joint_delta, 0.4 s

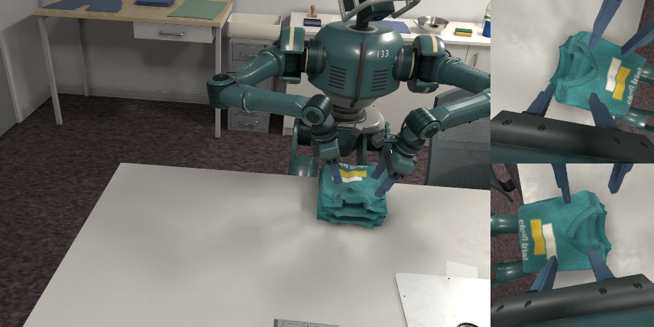R joints 82 36 -81 102 -80 80 -28, 428 -61 848, -12 35 -93, 99 6 -10, 55. L joints 97 29 -99 90 -68 71 -30, 473 46 850, -11 -34 -93, -99 -4 13, 63. Torso joints 268. Base. Camera 1613 -212 1559, -86 -7 -51, -11 99 3

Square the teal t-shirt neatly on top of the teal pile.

R509470497405524548449511 L502501496496509523500509 B500500500
